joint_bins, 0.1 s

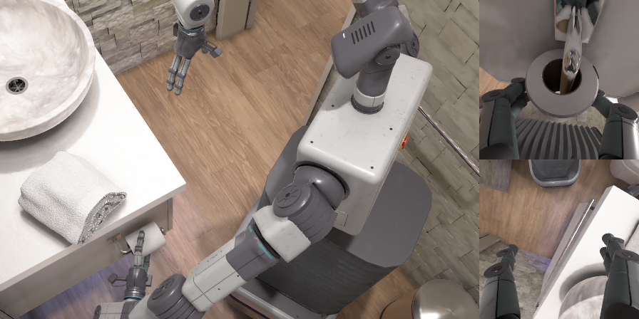R joints 142 14 -122 90 -48 75 148, 490 16 1077, 0 0 -100, 0 100 0, 126, tips 0 -75 146, 12 74 147, -12 74 147. L joints 50 53 -107 49 -149 -78 31, 435 347 618, 44 -89 -9, 9 -6 99, 69, tips 0 46 146, 12 -40 146, -12 -42 147. Torso joints 214. Camera 89 718 2141, 14 -45 -88, -87 -49 11

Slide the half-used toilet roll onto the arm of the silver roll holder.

128 128 128 128 128 128 128 255 128 128 128 128 128 128 128 128 128 128 128 128 128 128 128 128 111 128 128 128 128 128 128 128 128 128 128
